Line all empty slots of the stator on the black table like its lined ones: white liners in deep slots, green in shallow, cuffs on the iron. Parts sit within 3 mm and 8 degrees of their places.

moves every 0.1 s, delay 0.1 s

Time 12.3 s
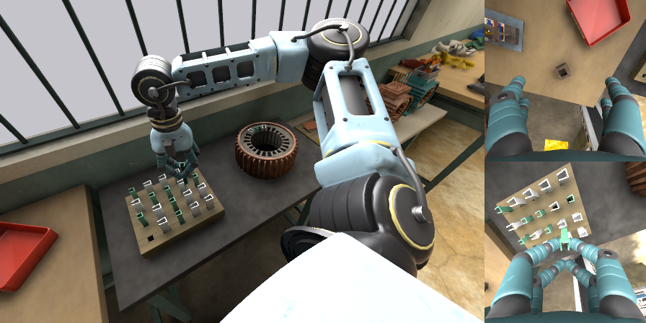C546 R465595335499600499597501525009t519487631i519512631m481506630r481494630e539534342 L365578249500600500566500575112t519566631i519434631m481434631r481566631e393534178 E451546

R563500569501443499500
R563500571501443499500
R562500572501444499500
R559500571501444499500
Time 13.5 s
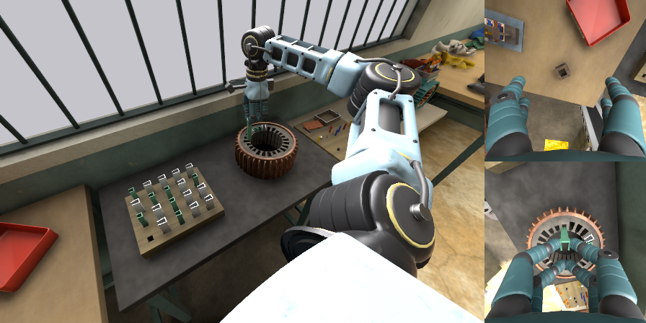C546 R510597391500600499471501596009t519487631i519512631m481506630r481494630e566548338 L365578249500600500566500575112t519566631i519434631m481434631r481566631e393534178 E451546

hold
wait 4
R500499498
R500499497
hold
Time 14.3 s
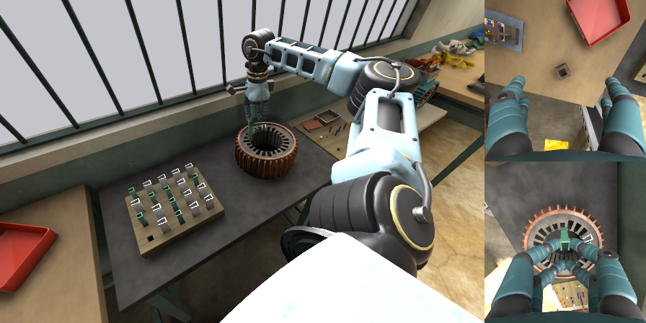C546 R511599392500600500469500595009t519487631i519512631m481506630r481494630e565548338 L365578249500600500566500575112t519566631i519434631m481434631r481566631e393534178 E451546

R500499498
hold
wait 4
R500500496502499501500
R499502493503499501500
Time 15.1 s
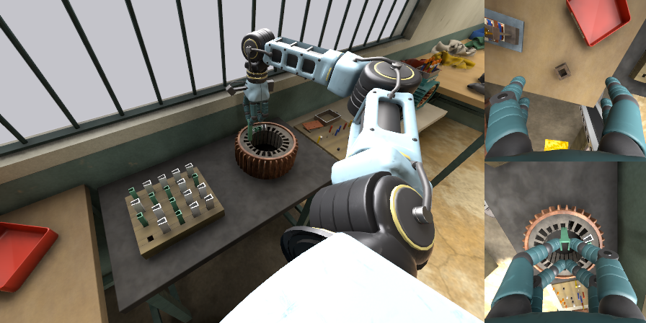C546 R510599391500600500469500595009t519487631i519512631m481506630r481494630e565548338 L365578249500600500566500575112t519566631i519434631m481434631r481566631e393534178 E451546

R499504493503499501500
R499506495502499501500
R500507497
R500508498
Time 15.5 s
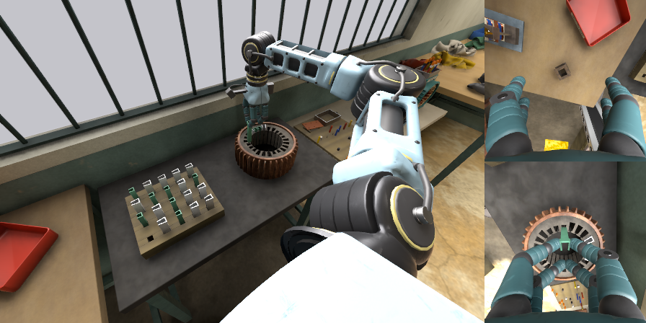C546 R510600390499600503468497595009t519487631i519512631m481506630r481494630e567549337 L365578249500600500566500575112t519566631i519434631m481434631r481566631e393534178 E451546

R500507499
R500506499
R501506499
R501505499
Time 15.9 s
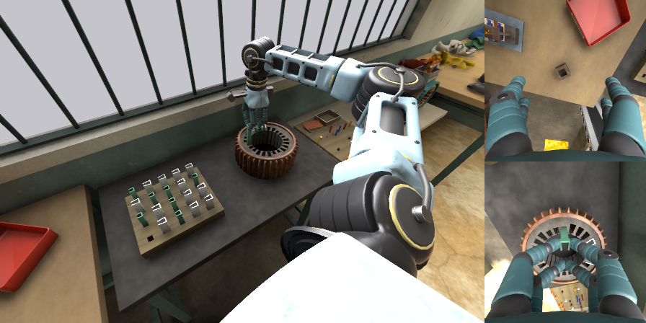C546 R510603390499600503468497595009t519487631i519512631m481506630r481494630e568549337 L365578249500600500566500575112t519566631i519434631m481434631r481566631e393534178 E451546

hold
R500501499
hold
hold
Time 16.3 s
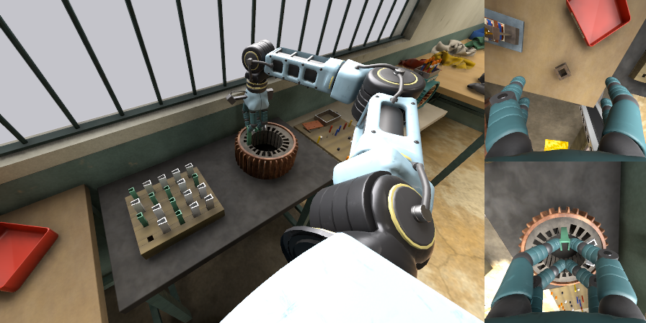C546 R510604390499600503468497595009t519487631i519512631m481506630r481494630e568550337 L365578249500600500566500575112t519566631i519434631m481434631r481566631e393534178 E451546

hold
R501503498
R501509498
R501518499
R500526499
R500532499
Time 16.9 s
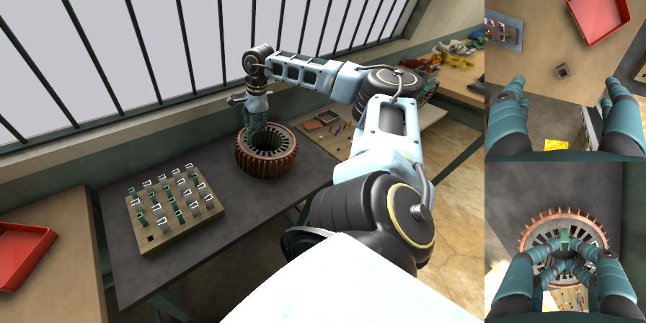C546 R510607390499600503468497595009t519487631i519512631m481506630r481494630e568550337 L365578249500600500566500575112t519566631i519434631m481434631r481566631e393534178 E451546

R500533499
R501527499
R501518499
R501509498
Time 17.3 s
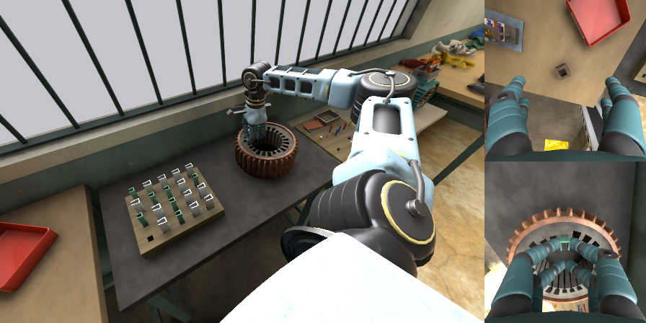C546 R510618390499600503468497595009t519487631i519512631m481506630r481494630e567552337 L365578249500600500566500575112t519566631i519434631m481434631r481566631e393534178 E451546

hold
hold
R500500499
hold
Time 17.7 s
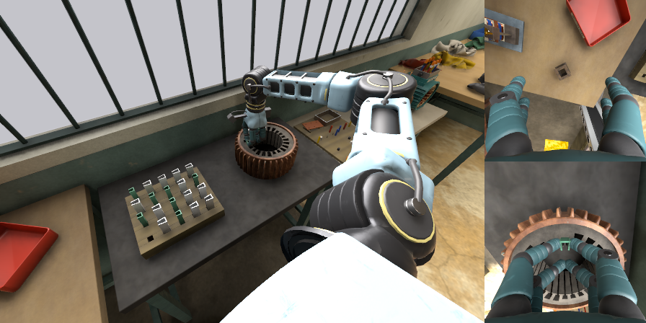C546 R510620390499600503468497595009t519487631i519513631m481506630r481494630e567552337 L365578249500600500566500575112t519566631i519434631m481434631r481566631e393534178 E451546

hold
Rt500505498i500492497m500494497r500506497
Rt500501500i500501500m500501500r500501500
Rt500498500i500502500m500502500r500498500
Rt500496500i500504500m500504500r500496500
Rt500492500i500506500m500510500r500489500
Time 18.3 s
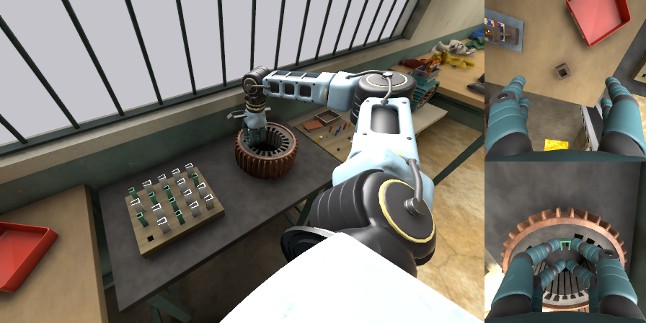C546 R510620390499600503468497595012t519486631i519515632m481508630r481493630e567552338 L365578249500600500566500575112t519566631i519434631m481434631r481566631e393534178 E451546

Rm500510500r500489500
Rt500498501i500503500m500508501r500491501
Rt500501500
R501494499m500503501
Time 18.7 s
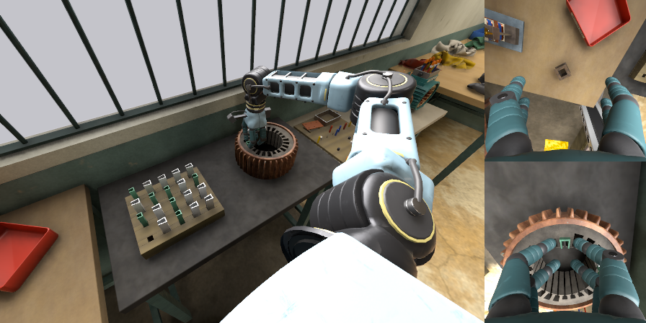C546 R510620390499600503468497595024t519479631i519520632m481517630r481483630e567552338 L365578249500600500566500575112t519566631i519434631m481434631r481566631e393534178 E451546

R501485498m500502500
R501481495498500499500r500499500
R501483490494501498500
R501491487491501497500
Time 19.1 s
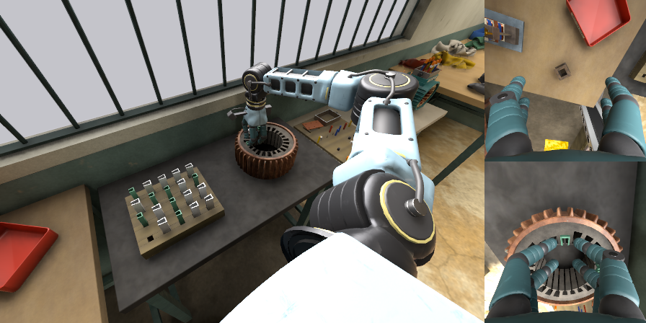C546 R510617389499600503468497595023t519481631i519520632m481519631r481481631e568552337 L365578249500600500566500575112t519566631i519434631m481434631r481566631e393534178 E451546

R500497487491501497500
R500503490493501497500
R500508493
R501510496498500499500
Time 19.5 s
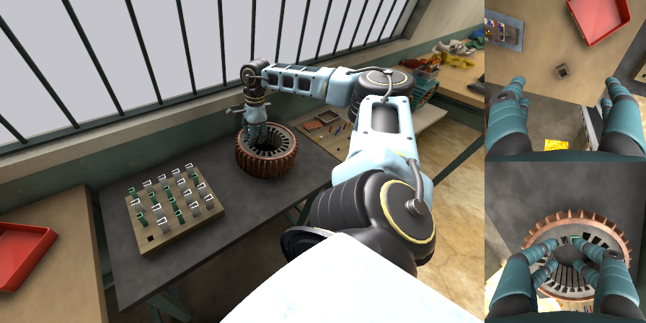C546 R510615386502600493469507595023t519481631i519520632m481520631r481480631e566551338 L365578249500600500566500575112t519566631i519434631m481434631r481566631e393534178 E451546

R501511498
R501508499
hold
Ri500501500
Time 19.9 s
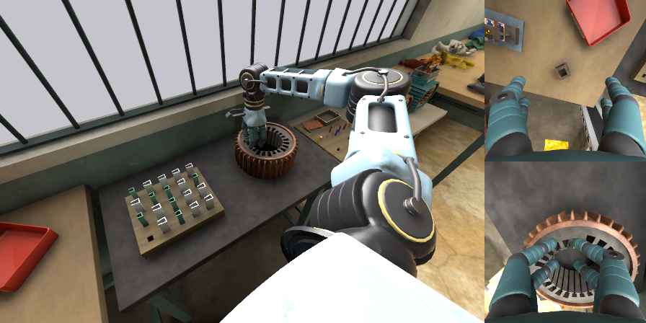C546 R510618385503600492469509595022t519481631i519519631m481520631r481480631e565551339 L365578249500600500566500575112t519566631i519434631m481434631r481566631e393534178 E451546

hold
hold
Ri500502501
R501501498i500502502
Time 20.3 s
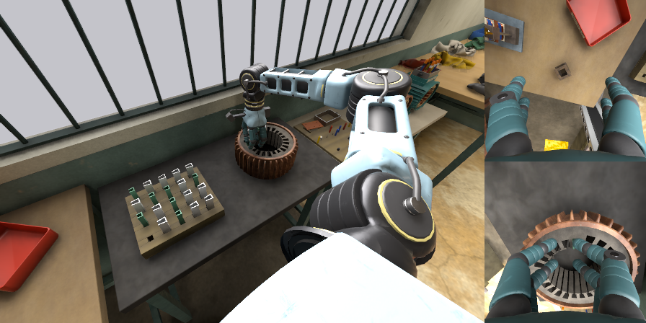C546 R510618385502600492469508595022t519481631i519518630m481520631r481480631e565551339 L365578249500600500566500575112t519566631i519434631m481434631r481566631e393534178 E451546

R501491498
R500481497499502499500i500502502
R497476494500507499500
R493477489501515499500i500499500
R485485480502525498500
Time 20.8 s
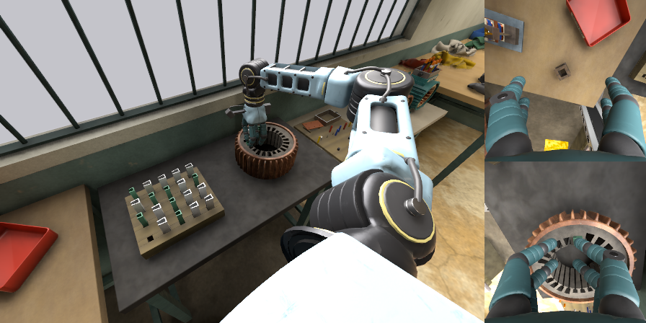C546 R510614384503600491471509595024t519481631i519521632m481520631r481480631e566551338 L365578249500600500566500575112t519566631i519434631m481434631r481566631e393534178 E451546

R477492473502534498500
R467497464502543497500
R459499456502550497500e488493505
R451499449502554497500e479487508
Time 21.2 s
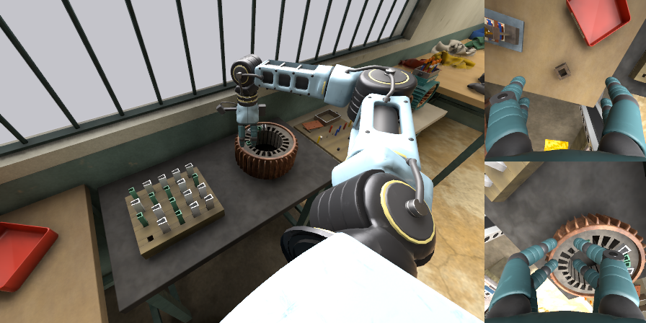C546 R503610377502600493506507600023t519481631i519520632m481520631r481480631e565550338 L365578249500600500566500575112t519566631i519434631m481434631r481566631e393534178 E451546

R445499444502556498500e471485510
R440498442502556498500
R438499442502556498500
R436499443502556498500
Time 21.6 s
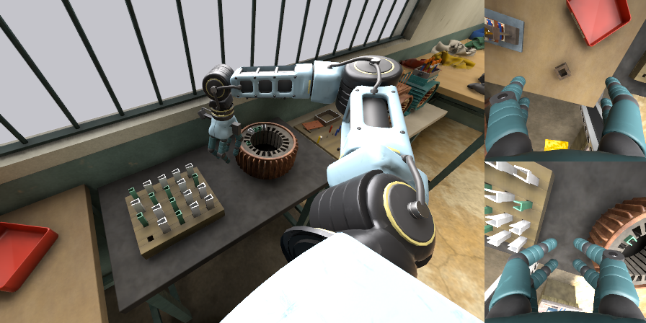C546 R485610360502600495564503577023t519481631i519520632m481520631r481480631e557546341 L365578249500600500566500575112t519566631i519434631m481434631r481566631e393534178 E451546

R435500444502557499500
R434500445502557500500e435483502
R434500446502556500500e430483496
R434500449502556500500e428486490
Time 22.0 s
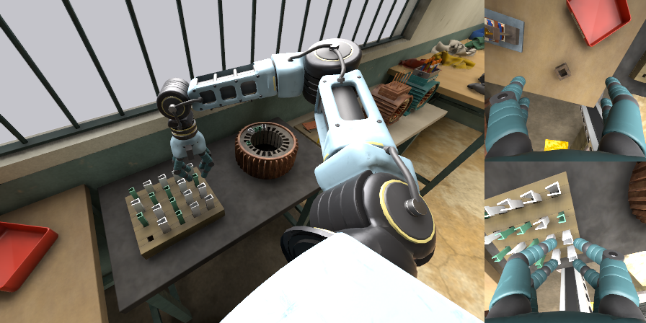C546 R464610341502600497597499523023t519481631i519520632m481520631r481480631e538541344 L365578249500600500566500575112t519566631i519434631m481434631r481566631e393534178 E451546

R435500451502556500500e429489484
R440500456502556501500e434491479
R446500461502554501500
R455500469502548501500
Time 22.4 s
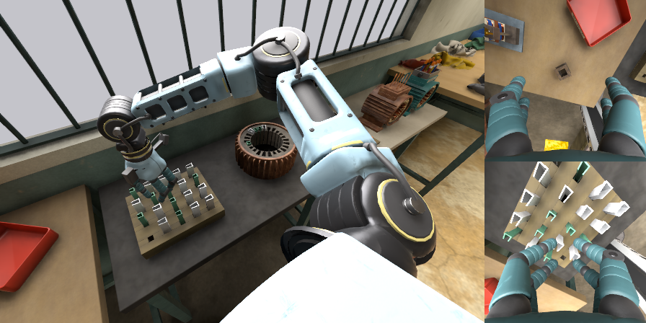C546 R443611325502600499591498459023t519481631i519520632m481520631r481480631e515536340 L365578249500600500566500575112t519566631i519434631m481434631r481566631e393534178 E451546

R464502476501540501500
R475510484501529502500
R484519490500519502500
R493529495500510501500
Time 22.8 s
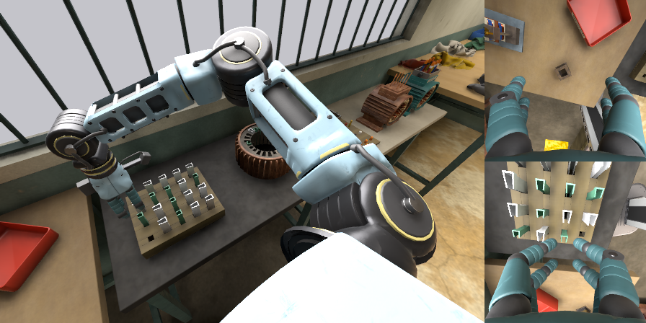C546 R429612317501600500561499421023t519481631i519520632m481520631r481480631e501535333 L366578249500600500566500575112t519566631i519434631m481434631r481566631e394534178 E451546

R498534498500505501500
R500531499
R501523500
R501513500
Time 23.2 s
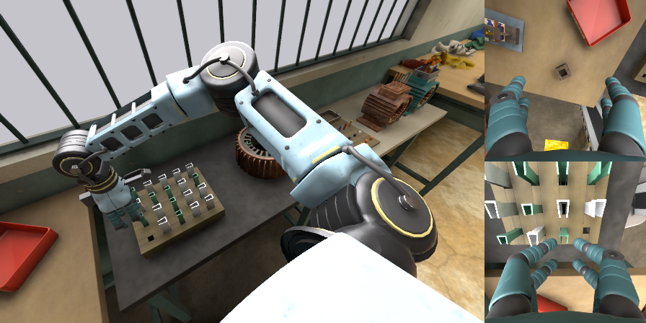C546 R427622315500600500554500416023t519481631i519520632m481520631r481480631e497540332 L366578249500600500566500575112t519566631i519434631m481434631r481566631e394534178 E451546

hold
hold
hold
R502499500
hold
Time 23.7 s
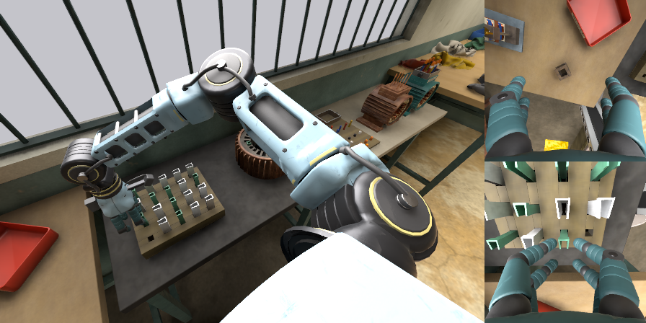C546 R427626315500600500554500416023t519481631i519520632m481520631r481480631e496542332 L366578249500600500566500575112t519566631i519434631m481434631r481566631e394534178 E451546

Rt500505500i500494499m500495500r500505500
hold
Rt500505500i500494500r500505500
Rt500505500i500495500m500495500r500505500
Rt500505500i500495500m500495500r500505500
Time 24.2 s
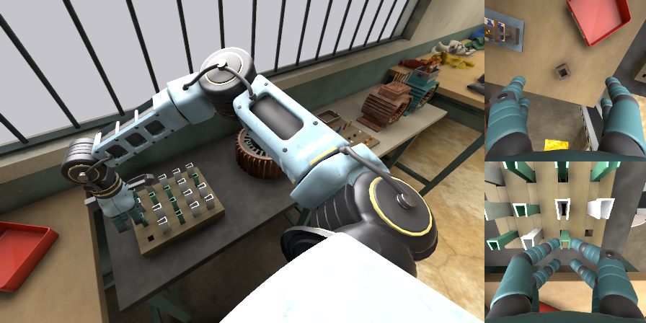C546 R427625315500600500554500416013t519486631i519514631m481515631r481485631e497542332 L366578249500600500566500575112t519566631i519434631m481434631r481566631e394534178 E451546

Rt500499500i500501500r500505500
Ri500500499m500495500r500505500
Rm500495500r500505500
Rm500495500r500505500
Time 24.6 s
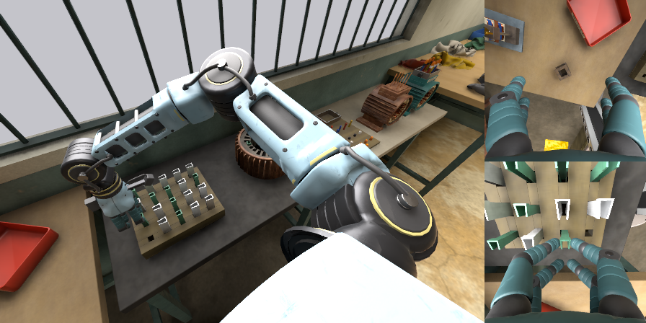C546 R427625315500600500554500416013t519485631i519515631m481510631r481491631e497542332 L366578249500600500566500575112t519566631i519434631m481434631r481566631e394534178 E451546

Rm500495500r500504500
Rt500504499i500494498m500496498r500504498
Rt500508497i500489496m500491495r500510495
Rt500511496i500484494m500486492r500514492
Rm500487493
R501494500i500486494
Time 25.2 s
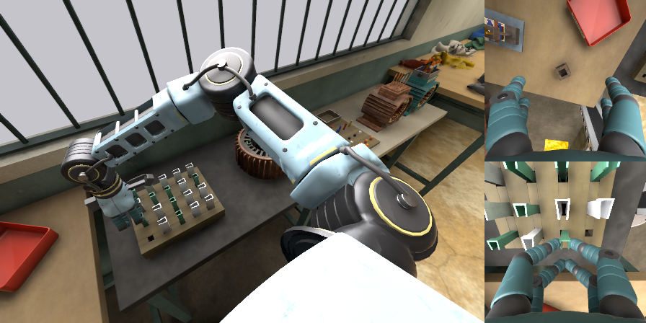C546 R427625315500600500554500416009t519487631i519513630m481506630r481495631e497542332 L366578249500600500566500575112t519566631i519434631m481434631r481566631e394534178 E451546

R501485500
R501468500
R501450500
R502438500500497500500
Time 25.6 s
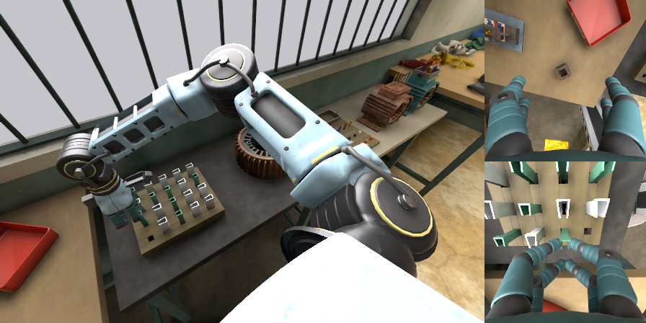C546 R427621315500600500554500416009t519487631i519512631m481506630r481495630e497540332 L366578249500600500566500575112t519566631i519434631m481434631r481566631e394534178 E451546

R504434500500492500500
R508444502500485499500
R514462506500476499500
R523480511500466499500e521494509
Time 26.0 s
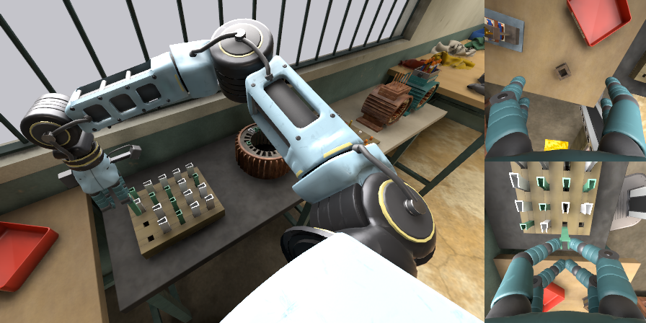C546 R428601315499600500560501420009t519487631i519512631m481506630r481495630e502532332 L366578249500600500566500575112t519566631i519434631m481434631r481566631e394534178 E451546

R532492517500457500500e529500515
R541497524500451500500e539503519
R549499531500447500500e548508521
R556500538500445499500e556511520
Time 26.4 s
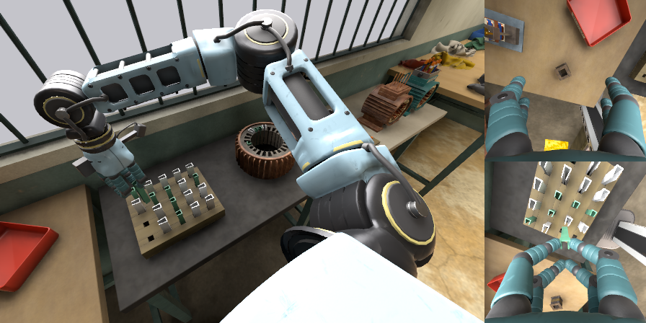C546 R438596322500600500592500460009t519487631i519512631m481506630r481495630e516531338 L366578249500600500566500575112t519566631i519434631m481434631r481566631e394534178 E451546

R561500543500444499500e562515517
R564500547500444498500e564517512
R566500549500444498500e564519507
R565500550501443498500e563518501
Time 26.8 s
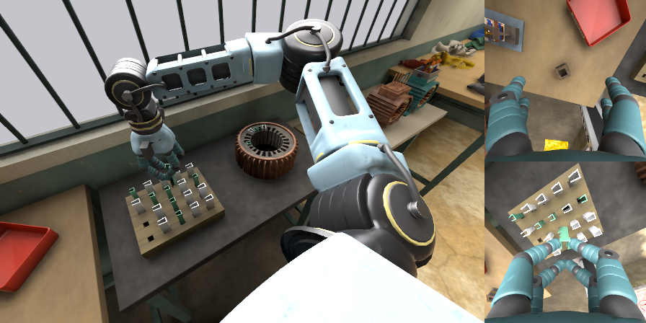C546 R455596334500600500599500516009t519487631i519512631m481506630r481495630e532535342 L365578249500600500566500575112t519566631i519434631m481434631r481566631e393534178 E451546

R564500552501443499500
R563500553501443499500
R563500554501444498500
R561500555501444498500
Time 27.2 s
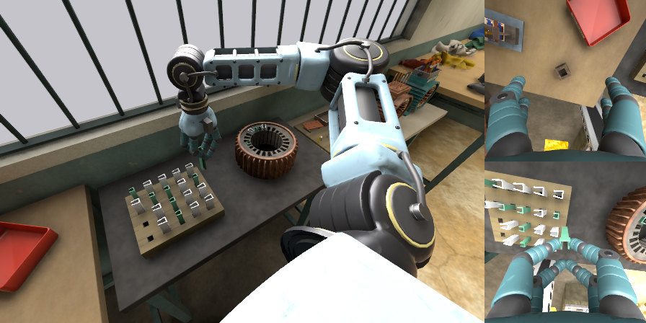C546 R476596351500600501569500573009t519487631i519512631m481506630r481495630e553541342 L365578249500600500566500575112t519566631i519434631m481434631r481566631e393534178 E451546

R560500556502444499500
R556500554502444499500
R551500550502445499500
R543500544502449499500
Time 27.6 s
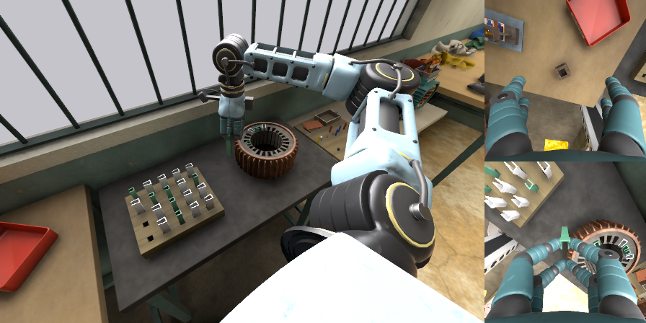C546 R496596370499600502511498599009t519487631i519512631m481506630r481495630e566548338 L365578249500600500566500575112t519566631i519434631m481434631r481566631e393534178 E451546

R535499537501455499500
R526501529501464499500
R518504521501474500500
R512507513501483500500
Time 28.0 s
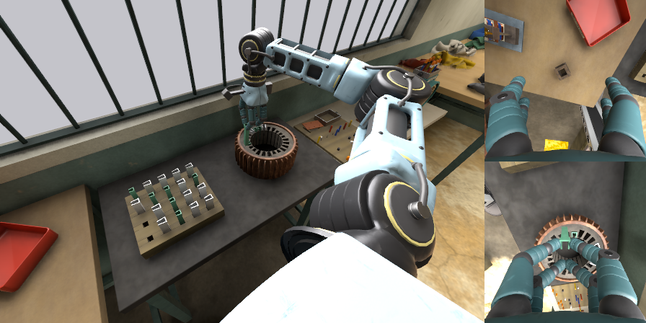C546 R508596383498600502458498591009t519487631i519512631m481506630r481495630e570551336 L365578249500600500566500575112t519566631i519434631m481434631r481566631e393534178 E451546

R506508506
R503507502
R501504500501499500500
hold
